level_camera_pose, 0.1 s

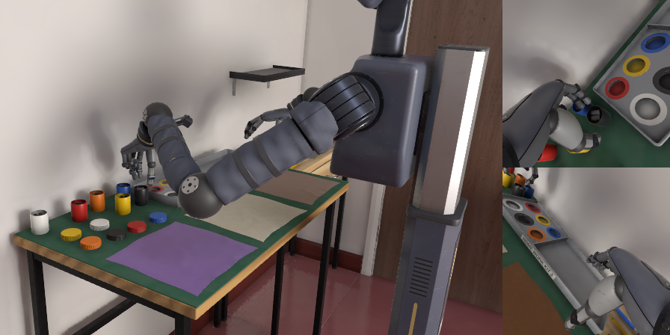R 63 418 1584, -29 96 2, -95 -29 7, 96, tips 15 -12 123, 21 106 124, 4 106 125, -13 107 122, -28 104 102. L -278 457 1269, 0 100 0, 67 0 -75, 53, tips 15 -13 125, 24 -81 125, 6 -81 126, -10 -40 66, -22 -39 59. Base. Camera 541, 2 31 95, 100 -5 0
R516605646471596502405471507096t500500500i500500500m500500500r500500500l500500500 L431614567500600500567500425053t500500500i500500500m500500500r500500500l500500500 B500500500

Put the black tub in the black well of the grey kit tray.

L430614568500600500559500419053t500499500i500500501
